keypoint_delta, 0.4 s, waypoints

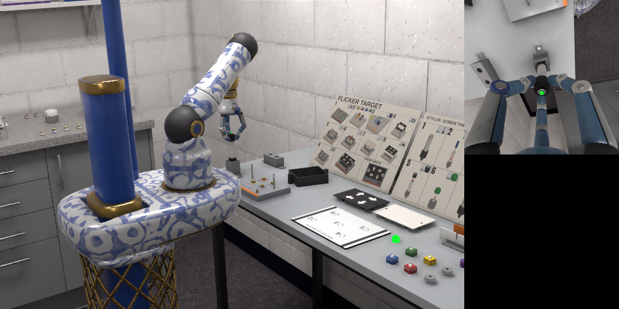R -33 559 2051, 0 100 -1, -98 0 20, 21, tips 0 -19 146, 17 9 146, -16 9 146. Base. Camera 712, -2 29 96, 100 5 0

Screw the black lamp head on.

R501500501471501483529501514t500512494i483491491m516491492 B500500500
